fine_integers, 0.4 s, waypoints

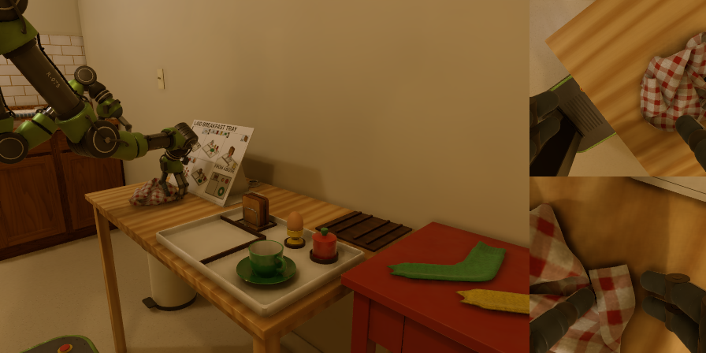R 569 2 783, 0 0 -100, 34 -94 0, 38, tips 0 -28 146, 12 27 147, -12 27 147. L 442 200 982, -1 0 -100, 77 -64 0, 96, tips 0 57 145, 12 -56 147, -12 -56 147. Base. Camera -33 -1179 1201, 64 72 -27, 74 -67 -2
56857,174,78291,-30930,-5379,32,3780,0,-2797,14553,1151,2672,14670,-1151,2714,14673,44244,19999,98211,-28441,-13329,144,9563,0,5713,14526,1151,-5562,14653,-1151,-5557,14669,0,0,0

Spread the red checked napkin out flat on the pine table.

56870,136,77460,-30923,-5410,43,3776,0,-2804,14549,1151,2684,14664,-1151,2727,14667,44240,19958,98222,-28444,-13211,122,9610,0,5769,14521,1152,-5645,14639,-1151,-5592,14665,0,-18,0
